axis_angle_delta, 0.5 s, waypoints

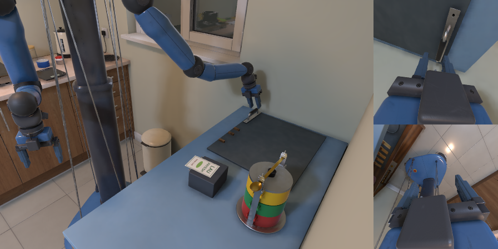R 270 -170 139, 0 0 -100, 0 -100 0, 94. L -17 832 91, 9 37 -92, -82 -50 -28, 37. Base. Camera 1036 115 716, -81 25 -53, 28 96 3

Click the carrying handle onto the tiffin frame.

right position: 0.0 0.0 0.0
left position: 0.1 -0.2 -3.8; rotation: 0.79 0.59 0.17 0.1
base: 0.0 0.0 0.0
